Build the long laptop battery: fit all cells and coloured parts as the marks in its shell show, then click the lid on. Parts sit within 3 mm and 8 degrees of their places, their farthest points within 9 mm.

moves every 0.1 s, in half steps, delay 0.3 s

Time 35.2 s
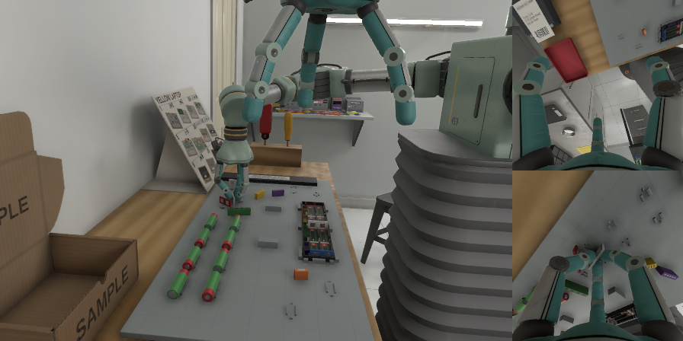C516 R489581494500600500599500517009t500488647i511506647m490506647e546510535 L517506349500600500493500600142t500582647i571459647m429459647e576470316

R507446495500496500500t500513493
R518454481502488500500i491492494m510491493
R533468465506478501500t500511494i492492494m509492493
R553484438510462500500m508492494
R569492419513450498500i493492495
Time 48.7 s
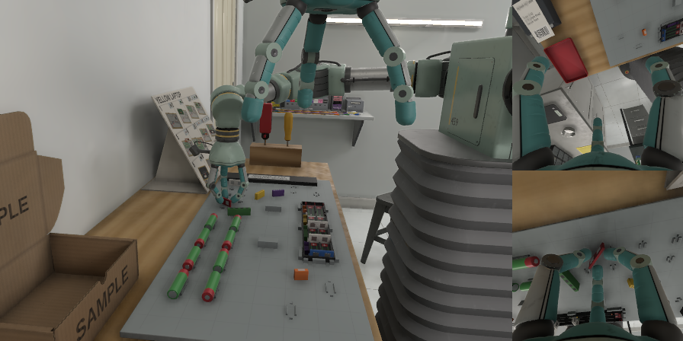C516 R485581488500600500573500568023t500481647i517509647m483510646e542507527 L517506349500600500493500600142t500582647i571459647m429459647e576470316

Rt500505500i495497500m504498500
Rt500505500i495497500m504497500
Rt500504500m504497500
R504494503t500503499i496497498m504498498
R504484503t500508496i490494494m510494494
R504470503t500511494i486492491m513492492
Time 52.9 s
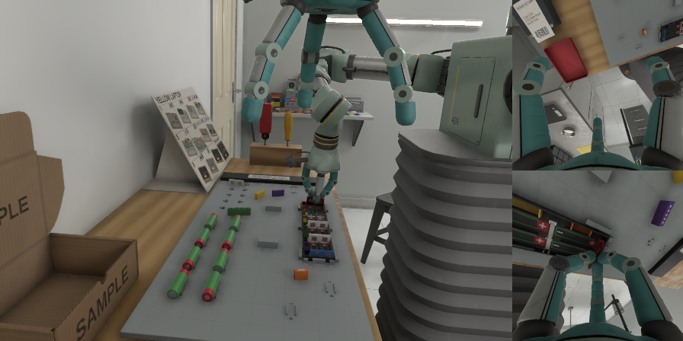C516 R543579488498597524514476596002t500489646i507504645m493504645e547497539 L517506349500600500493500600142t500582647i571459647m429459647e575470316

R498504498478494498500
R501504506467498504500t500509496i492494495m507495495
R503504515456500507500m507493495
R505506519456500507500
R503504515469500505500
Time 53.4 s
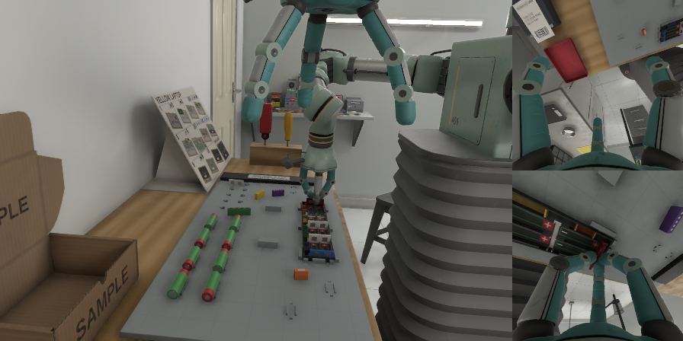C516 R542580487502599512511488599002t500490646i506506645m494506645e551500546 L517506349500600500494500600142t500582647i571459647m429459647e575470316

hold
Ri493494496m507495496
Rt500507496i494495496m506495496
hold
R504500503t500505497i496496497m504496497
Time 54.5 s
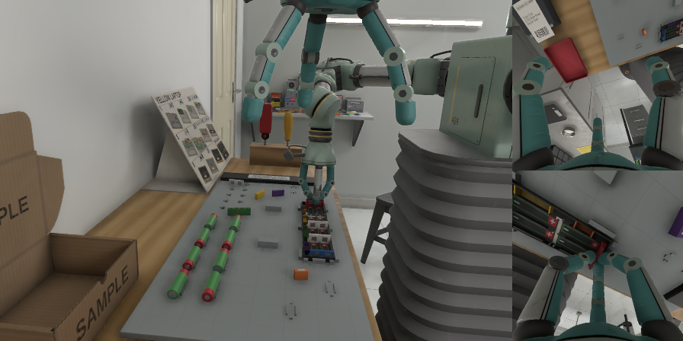C516 R543581489499600491511509599005t500487646i507506645m492506645e561505560 L517506349500600500493500600142t500582647i571459647m429459647e575470316

R500476498508500499500i506503501m495502501
R499472496516498499500i505502501m496501501
R499480496516498499500i503501501m497501501
Ri502500501
R502496500
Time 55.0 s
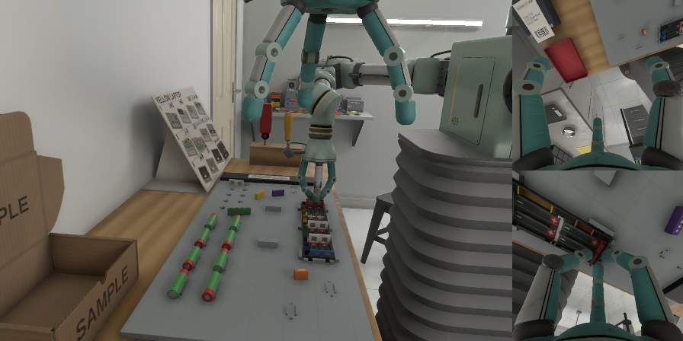C516 R542578489499600496511504599018t500482646i514509646m486509645e559502557 L518506349500600500493500600142t500582647i571459647m429459647e575470316

Rm499500501
hold
Rt500503500i497498500m503498500
R502496500t500504500i496498500m505497500
R502494500t500504500i496497500
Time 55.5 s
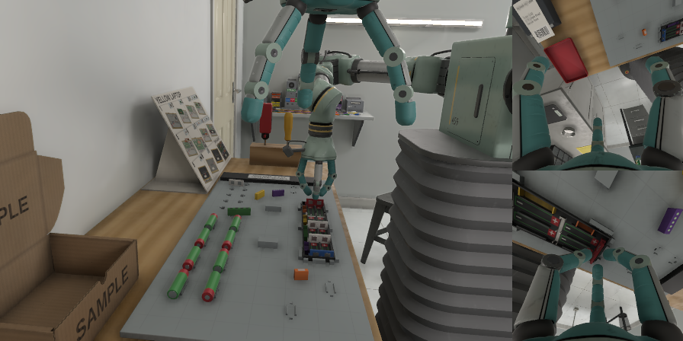C516 R542576489500600500511500599021t500482646i516509646m484509647e557500555 L517506349500600500493500600142t500582647i571459647m429459647e575470316

Rt500504500i496497500m505497500
Rt500504500i496497500m505497500
R504500503t500504501i495498500m505497500
R504504503t500504501i495498500m505497500
R504510503t500505500i495497500m504497500
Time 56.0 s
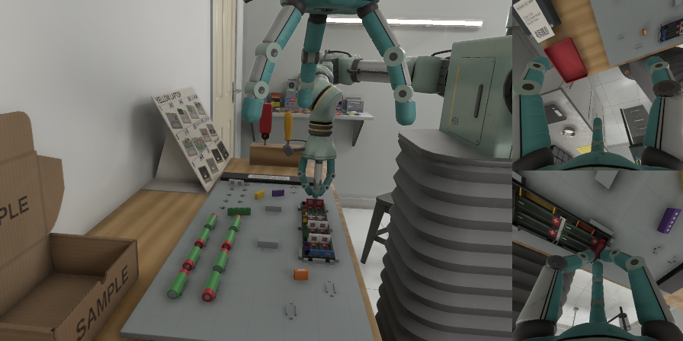C516 R542576489500600500511500599007t500488646i510506647m491505647e557499555 L517506349500600500493500600142t500582647i571459647m429459647e575470316

R502516500t500506499
R502516500t500507497i492495495m509495495
R502516500t500505497i493496496m508496496
R502518502t500505497
R502518502
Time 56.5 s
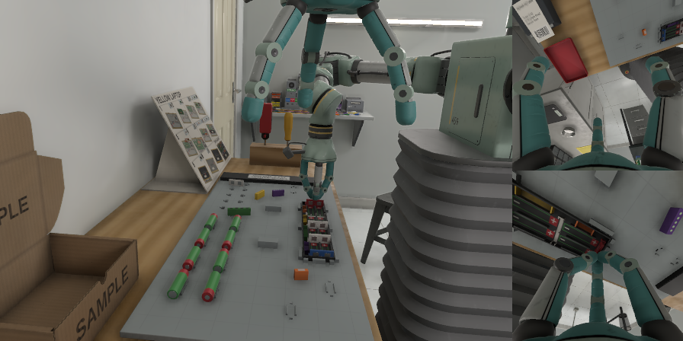C516 R542578489500600500511500599000t500492647i507504648m494503648e557501555 L518506349500600500493500600142t500582647i571459647m429459647e575470316

hold
Rt500505498i494497497m506497497
hold
R502518500m506498497
R502518500i495498497
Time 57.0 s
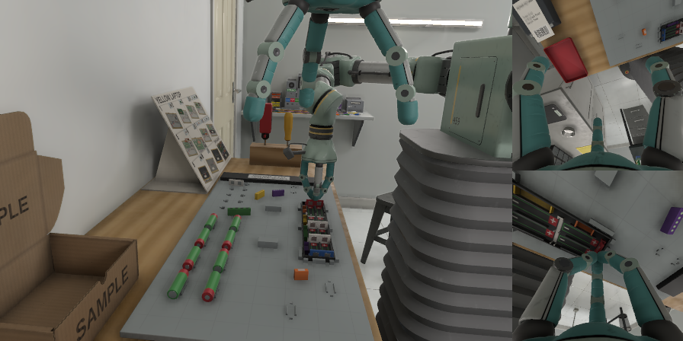C516 R542578489499600500511500599000t500492647i507503647m494502647e557501555 L518506349500600500493500600142t500582647i571459647m429459647e575470317

R502516500t500504498
R504504503t500500498i500500499m501501499
R504490503t500493499i507504500m493505500
R504478503t500488500i512506501m488508501
R502468502i510506501m489507501
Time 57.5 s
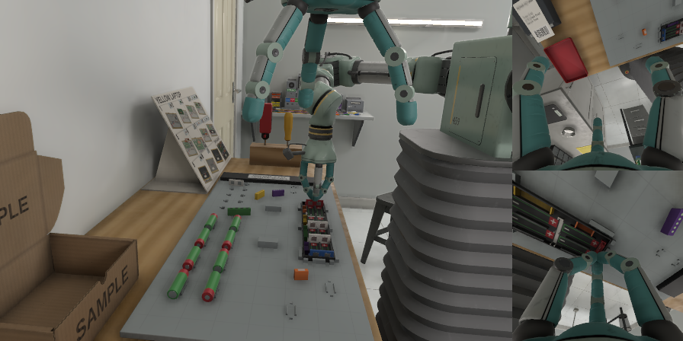C516 R542578489499600500511500599000t500491647i507503646m495503646e557501555 L518506349500600500493500600142t500582647i571459647m429459647e575470316

R497464508m493504501
R485464516500502500500t500499500
R460474534500504500500
R431484555500506500500
R403494576500508500500i499500500
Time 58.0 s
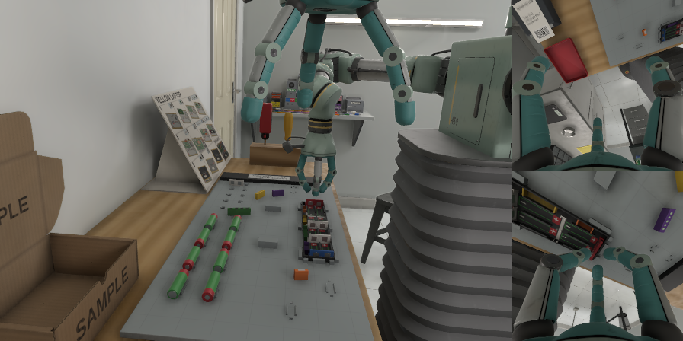C516 R541573490500600500511500599024t500480647i518509647m483510647e558497556 L518506349500600500493500600142t500582647i571459647m429459647e576470316

R384498591500510500500m501499500
R375498600500510500500
R372498603500510502500
R374500602500510502500
R379506599500510502500
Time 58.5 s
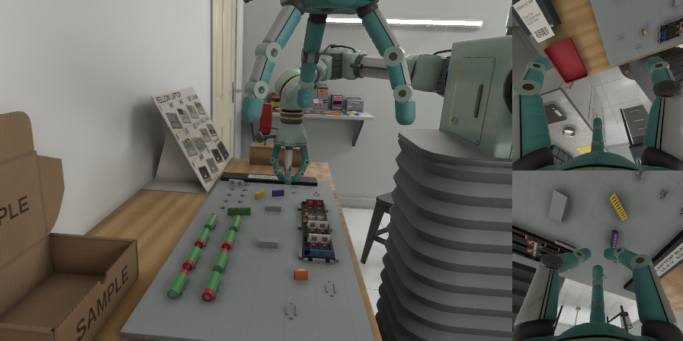C516 R519571506501600500517500599024t500480647i517509647m483510647e561495560 L517506349500600500493500600142t500582647i571459647m429459647e575470316

R394510585502508502500
R415514568502508502500
R445510545
R471506525
R490500510
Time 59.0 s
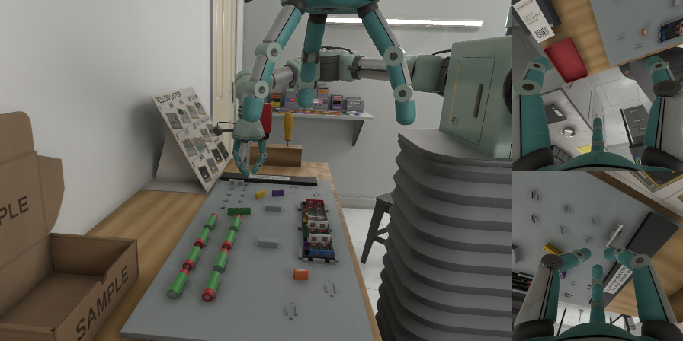C516 R493573526500600499524500597023t500480647i517509647m484509647e557497554 L517506349500600500493500600142t500582647i571459647m429459647e576470316

hold
hold
hold
hold
hold
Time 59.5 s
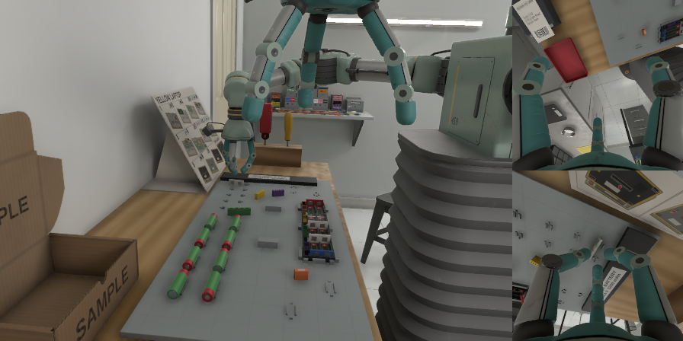C516 R489574530500600500525500597023t500480647i517509647m484509647e555499552 L517506349500600500493500600142t500582647i571459647m429459647e576470316

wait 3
R502508500
R502520500500498500500
R502530498
R502530498
R502526500
R504520501
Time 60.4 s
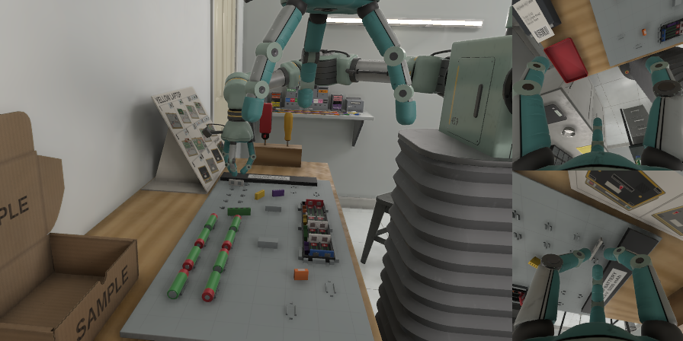C516 R489576529500600500525500597023t500480647i517509647m484509647e554501551 L517506349500600500493500600142t500582647i571459647m429459647e576470316

hold
R504502501
hold
hold
Rt500506500i495498500m505497500
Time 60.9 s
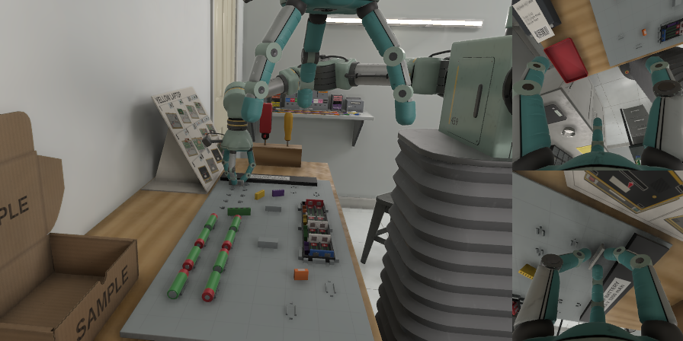C516 R489581529500600500524500597023t500480647i517509647m484509647e554503551 L517506349500600500493500600142t500582647i571459647m429459647e576470316

hold
Rt500506500i495497500m505497500
Rt500505500i495497500m505497500
R504496503t500506497i493496496m507496496
R504494503t500503500i497498500m502499500
R504484503t500504498i496497498m505497498
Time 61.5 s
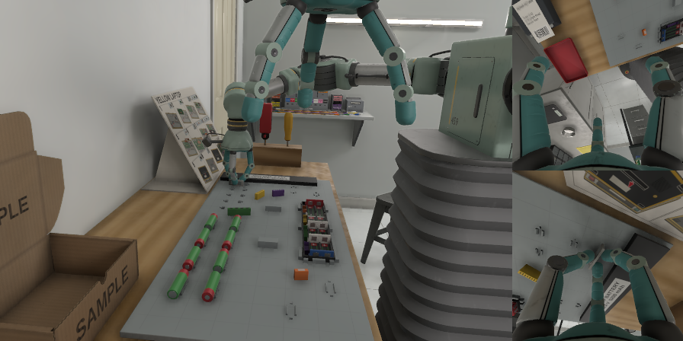C516 R489581529500600500524500597010t500487647i512507647m489506647e554503551 L517506349500600500493500600142t500582647i571459647m429459647e576470316

R502470500t500508496i493494495m508494495
R504454499t500509495i491493494m509493494
R507446493t500507497i494495496m506495496
R520454481502498500500t500506497i495496497
R535468463506498501500m505496497
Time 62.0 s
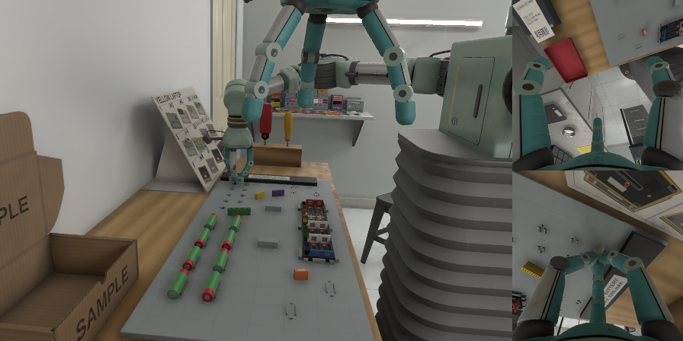C516 R489577529500600500524500597002t500489646i507505645m494505645e555501551 L517506349500600500493500600142t500582647i571459647m429459647e576470316

R557484439510496500500m504496497
R573492417512496500500t500506497i496497497
R587498399514496500500
R594498393514496500500m505496497
R596500391516496501500i495496497
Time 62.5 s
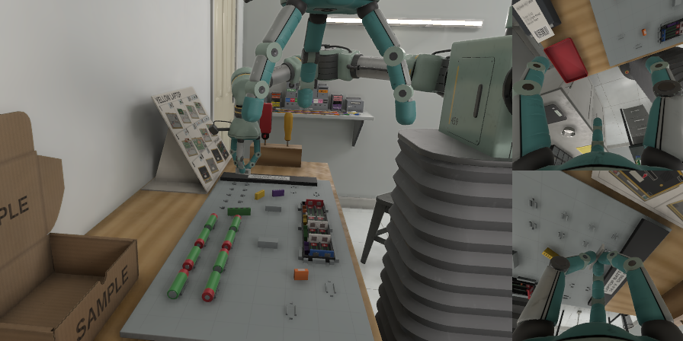C516 R498571520499600505522495597002t500489646i507505645m494505645e556495553 L517506349500600500493500600142t500582647i571459647m429459647e576470316

R596498391516496501500i494495497m506495496
R596498391516496499500
R596498391514496498500
R596502393514496498500
R593508397514496500500
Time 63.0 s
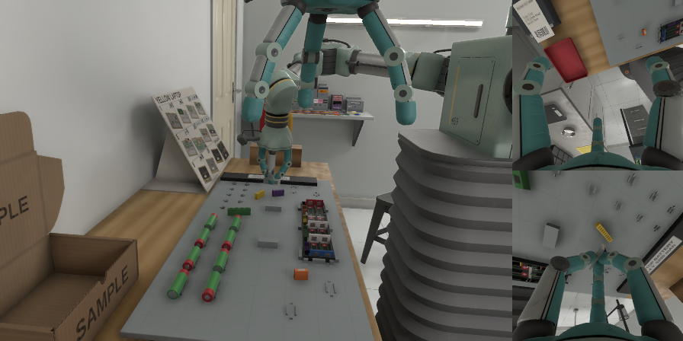C516 R519571495498598518519483597002t500489646i507505645m494505645e551491544 L517506349500600500493500600142t500582647i571459647m429459647e576470316

R581512411512496500500i495496497m505496497
R565514428510496500500
R542510455506498499500i496496497
R525506476t500505497
Rm504496497
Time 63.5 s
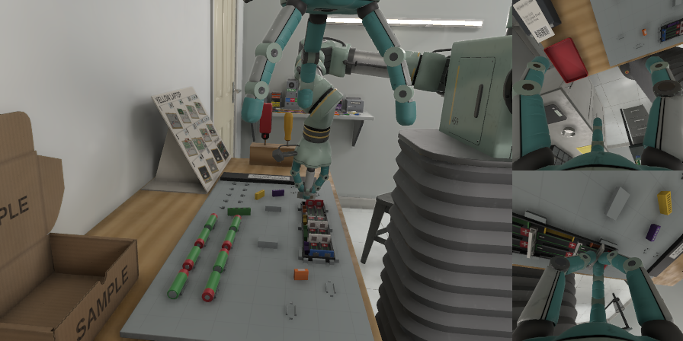C516 R537573473497596528516473595002t500489646i507505645m494505645e541492523 L517506349500600500493500600142t500582647i571459647m429459647e575470316

hold
R504498503t500507497i494496496m506495496
Rt500508496i493495495m507495495
Rm508494495
R502498500
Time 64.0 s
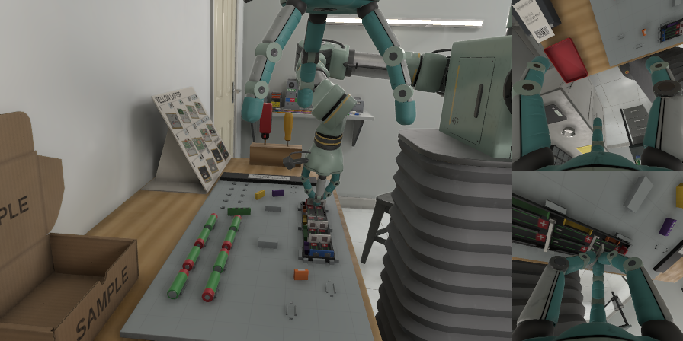C516 R540574470497595530516471594002t500489646i507505645m494505645e540493518 L517506349500600500493500600142t500582647i571459647m429459647e575470316

Rt500508496i492495495
Rt500509496m508494495
hold
hold
R502504502500500502500
R502510500500502502500
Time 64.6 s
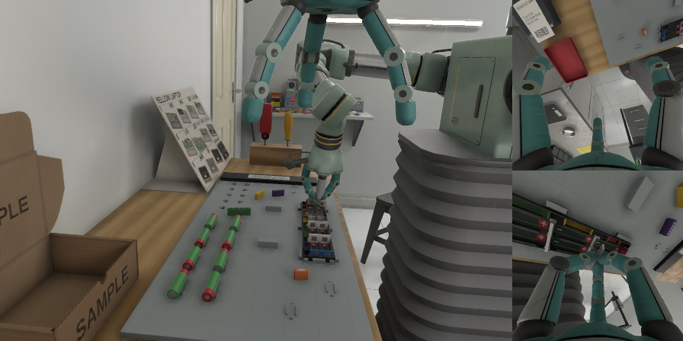C516 R540574470497596529516471594002t500489646i506505645m494505645e540493518 L517506349500600500493500600142t500582647i571459647m429459647e575470316

R502516500t500507496i494495496m507495495e498524500
R502518500e498524500
R502516502
R504512503498500502500
R506510503496498499500t500508496i492494495m508494495
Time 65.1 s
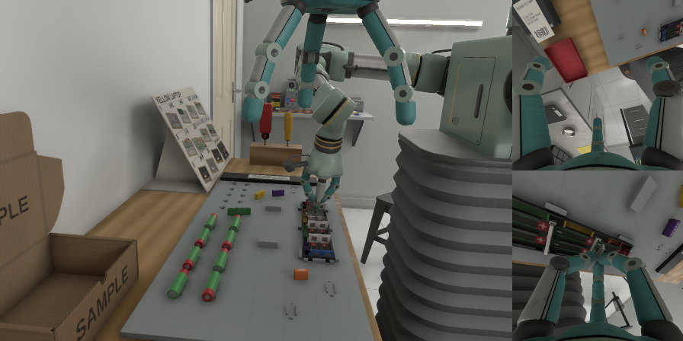C516 R540577470497596529517471594002t500489646i506505645m494505645e540496518 L517506349500600500493500600142t500582647i571459647m429459647e575470316

R510506504494496497500t500509496
R506504503494498491500m509494495
R502502500492500488500
R499502496492496488500m508494495
R499502494489494492500
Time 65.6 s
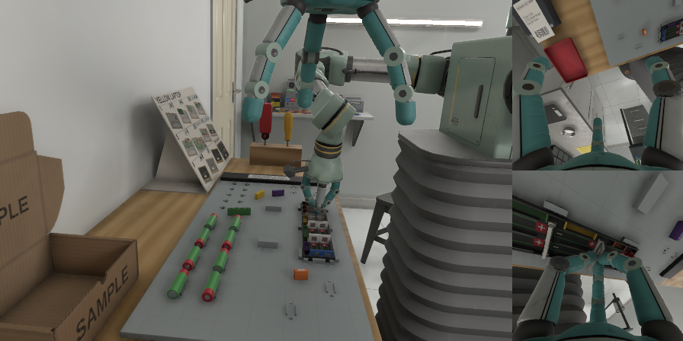C516 R541579470498596527515474595001t500489646i506505645m494505645e540498520 L517506349500600500493500600142t500582647i571459647m429459647e575470316

R498502498478494500500t500507496i493495495m507494495
R501502506466498506500i494494496m506494496
R502504514456500508500t500506497i494494496
R503506517456500507500
R503504515469500505500m507493495
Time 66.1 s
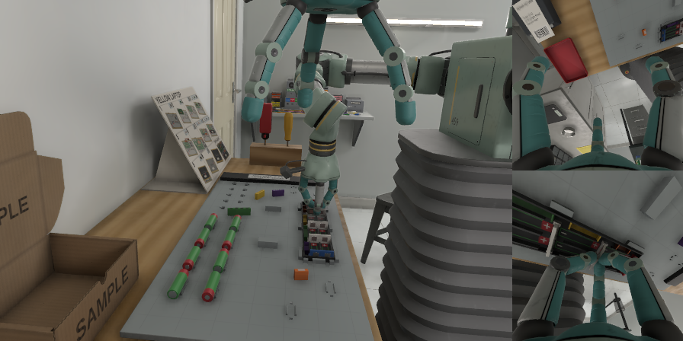C516 R540580470502599514511486598002t500490646i506507645m494507645e543501528 L517506349500600500494500600142t500582647i571459647m429459647e575470316

Rt500507497
hold
Rm506494496
Rt500507497
Rt500506497i495495497m506495496
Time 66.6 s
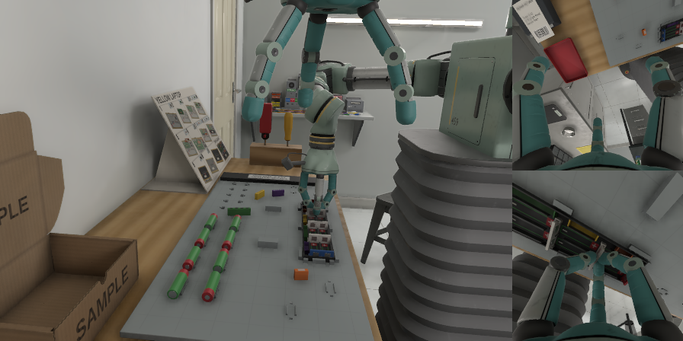C516 R540581471498600494512506599002t500490646i506505645m494505645e549507543 L517506349500600500493500600142t500582647i571459647m429459647e575470316

Rm505495497
R502500502i495496497
Rt500506497
Rt500505497i496496497
R502500502m505496497
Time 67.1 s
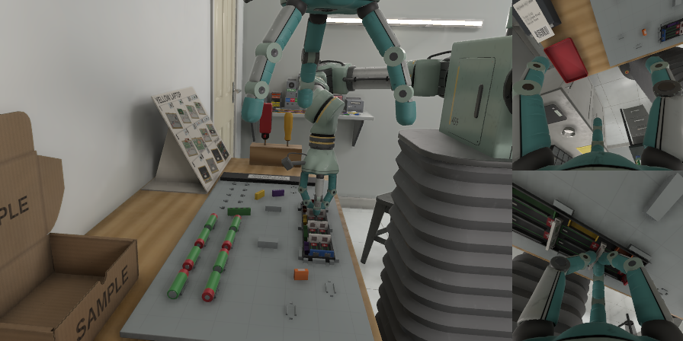C516 R540581471498600494512506599002t500489646i506505645m494505645e549507543 L517506349500600500493500600142t500582647i571459647m429459647e575470316

Ri496496498
Rt500506497i495496497m506495496
Rt500507496i494495496m507494495
Rt500504498i497497498m503497498
Rt500500501i501500500m500500501
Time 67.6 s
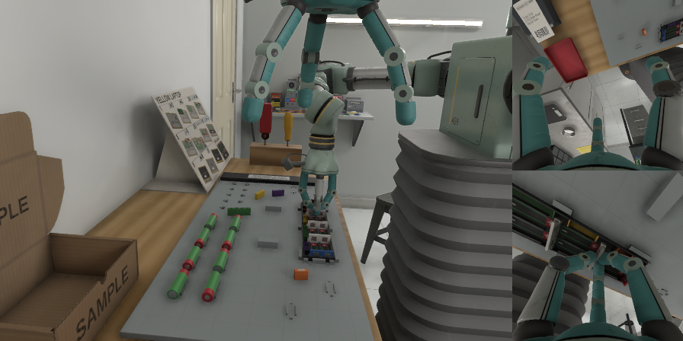C516 R540581471499600494512506599002t500489646i506505645m494505645e549507543 L517506349500600500493500600142t500582647i571459647m429459647e575470316

Rt500498500i502501500m499501500
Rt500497500i503502500m497502500
Rt500496500i503502500m496502500
Rt500495500i505502500m493503500
Rt500493500i505502501
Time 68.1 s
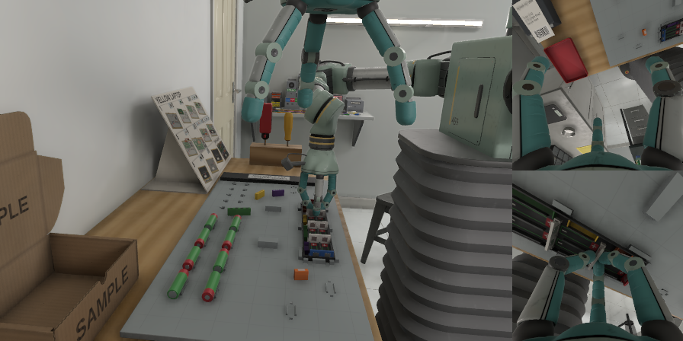C516 R540581471499600494512506599006t500487646i508506645m493506645e549507543 L517506349500600500493500600142t500582647i571459647m429459647e575470316

Rt500493501i505502501m495502501
Rt500493502i503501501m497501501
Rt500493503i502501501m498500501
Rt500492503
hold
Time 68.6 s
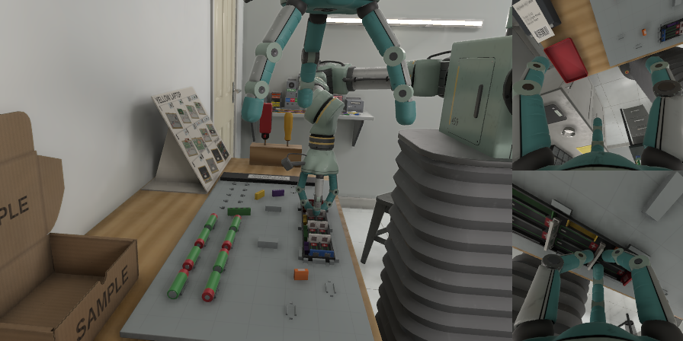C516 R540581472499600494512506599018t500484645i515509646m485509646e549507543 L517506349500600500493500600142t500582647i571459647m429459647e575470316

R502496498t500492503
R502490498t500491503m499500500
R502482498502498498500
R500476498511498498500t500498501i501500500
R500476500513498498500t500505499
R502484500t500506499
hold
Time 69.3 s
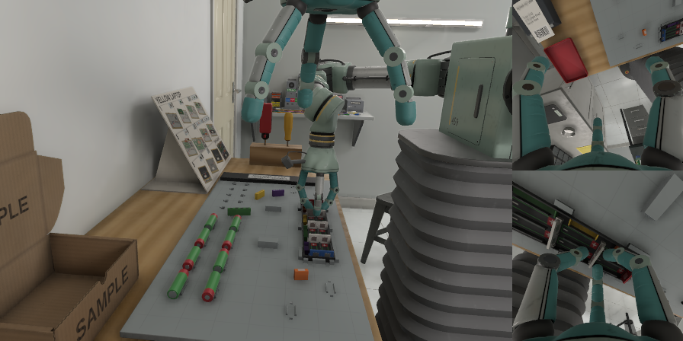C516 R540579471499600496511504599025t500475648i515509646m484509646e549505542 L517506349500600500493500600142t500582647i571459647m429459647e575470316

hold
hold
R502494500t500505500i496498500m504498500
R502492500
Rt500505500i496498500m504498500
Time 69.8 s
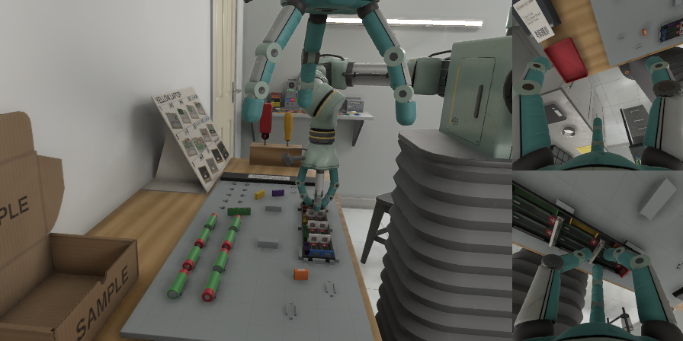C516 R540577471500600500511500599021t500481647i516509646m484509646e547503539 L517506349500600500493500600142t500582647i571459647m429459647e575470316

Rt500505500i496497500m504498500
R502500502t500505500i496497500m504498500
R502504502t500506500i496497500m504498500
R504512503t500506500i496498500m504497500
R504516503t500505500i495498500m504497500
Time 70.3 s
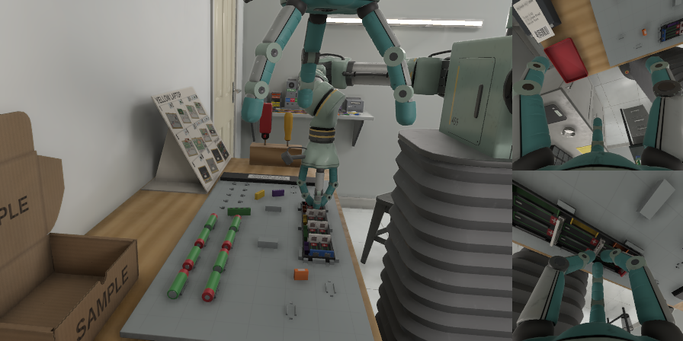C516 R540577471500600500511500599007t500489647i511506647m490506647e547502539 L517506349500600500493500600142t500582647i571459647m429459647e575470316

R504516501i495497500m505497500
R502512500t500505497i495497497m505497497
R502514502t500512493i485491490m515491490
Rt500520487i475485480m525485480
R503512505t500524484i471482475m529482475
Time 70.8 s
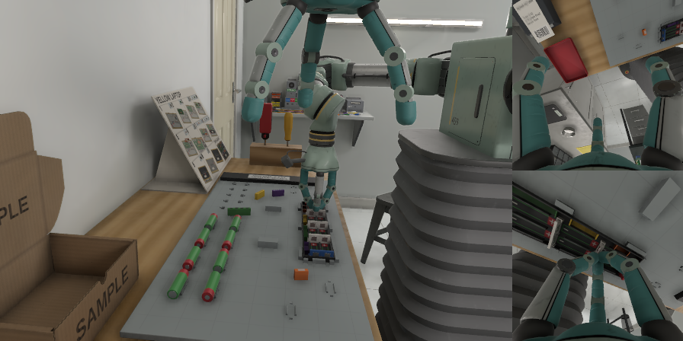C516 R540579471499600500511500599000t500494647i507505648m493505648e547504539 L518506349500600500493500600142t500582647i571459647m429459647e575470316

Rt500523485
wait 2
R503498505t500521486i473482476m527482476
R503484505t500513491i481486484m519486484
R504474503t500497498i498496495m503496495
R504466503500498500500t500487501i510504500m490504500
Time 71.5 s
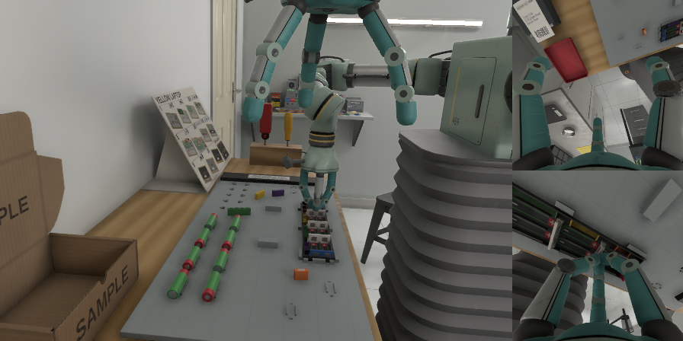C516 R540579471499600500511500599000t500497645i505506647m495506647e547504539 L518506349500600500493500600142t500582647i571459647m429459647e575470317

R501464508500494500500t500486501i511505501m489505501
R495464517500490500500m491505502
R483474538498478500500
R471486560498466500500i502501500
R459498582496454499500
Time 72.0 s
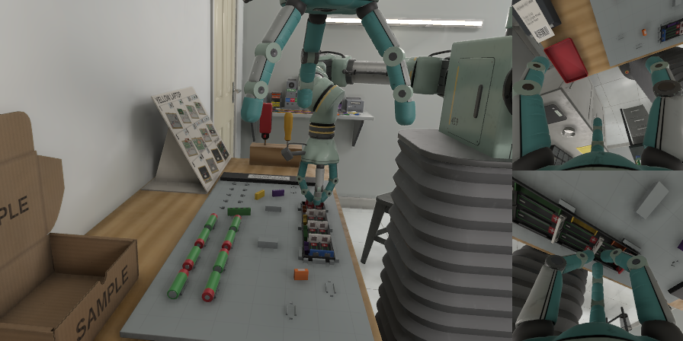C516 R540573472500600500508500600019t500482646i515509647m485508646e548499540 L517506349500600500493500600142t500582647i571459647m429459647e575470316

R453504593496448499500
R456510588496450499500
R465512573496456501500
R477510549496470501500
R487506528498482502500
